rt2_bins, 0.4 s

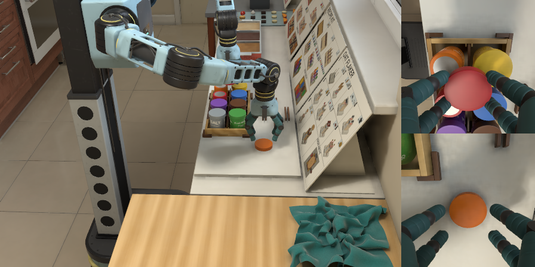R 504 -201 820, 0 0 -100, 100 -1 0, 51, tips 18 -34 131, 19 33 131, -19 34 131, -19 -34 131. L 381 83 877, 1 1 -100, 100 0 1, 41, tips 19 28 131, 19 -29 131, -19 -28 131, -19 28 131. Base. Camera 480 -1524 1673, -11 84 -54, 99 10 -5

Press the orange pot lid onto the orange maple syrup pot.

0 128 127 128 128 128 128 138 128 128 128 128 128 128 128 128 128 128 128 128 111 102 119 128 128 128 196 128 128 128 128 128 128 128 128 128 128 128 128 128 128 128
